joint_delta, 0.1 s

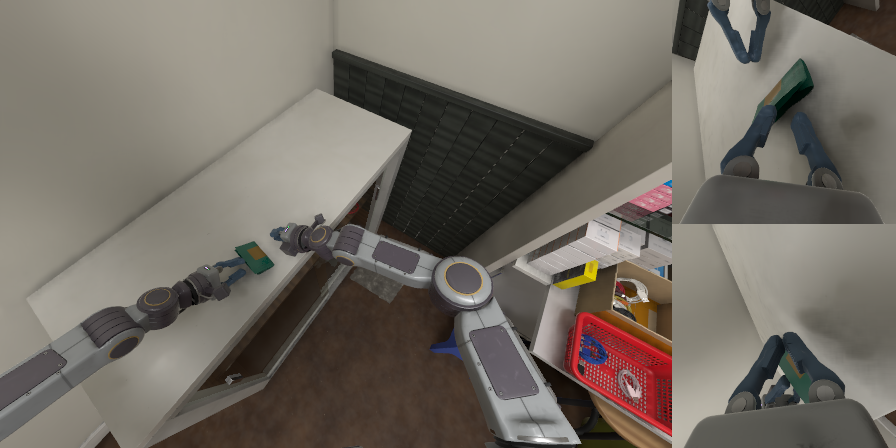R joints 85 6 78 68 16 3 2, 523 128 957, 44 75 -50, -25 -43 -87, 0. L joints 124 69 28 116 3 -3 18, 439 224 953, 59 -58 -56, -62 11 -77, 18. Torso joints 486. Base. Head -6 60. Camera 226 -7 1512, 49 -5 -87, -10 -99 0

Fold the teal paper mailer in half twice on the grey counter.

R497498501510500527509500 L510528515514535502682504 B500500500 E499500
